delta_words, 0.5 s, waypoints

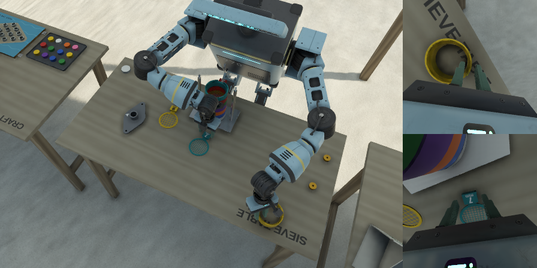R 32 1206 749, 0 100 0, 85 0 -53, 53. L 242 1194 354, 9 96 -25, -95 0 -33, 24. Base. Camera 1241, 0 85 52, 100 -1 0

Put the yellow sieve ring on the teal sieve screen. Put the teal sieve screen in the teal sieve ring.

R down 23 L down 23 tipaway 1 B499500500
